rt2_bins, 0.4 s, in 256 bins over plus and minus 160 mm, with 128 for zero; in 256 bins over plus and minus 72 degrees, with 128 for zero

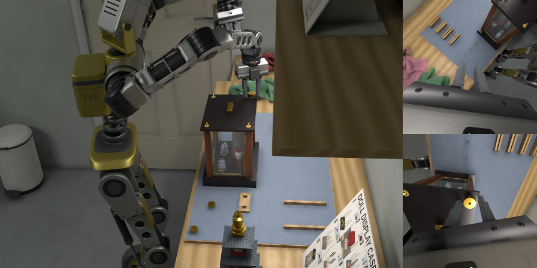R 485 11 271, 0 0 -100, 99 13 0, 36. L 464 301 356, 15 -47 -87, -95 -30 0, 20. Base. Camera 218 -1663 1186, 4 84 -54, 99 -8 -6

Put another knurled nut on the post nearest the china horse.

0 127 126 152 128 128 130 171 128 128 128 128 128 128 209 128 128 128
